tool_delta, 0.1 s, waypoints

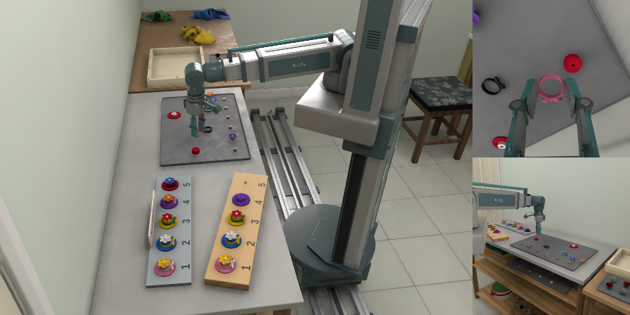R -148 862 1338, 0 100 0, -49 0 -87, 35. Base. Camera 944, 0 59 80, 100 0 0

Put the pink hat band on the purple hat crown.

R573551481500500583465 B500500500
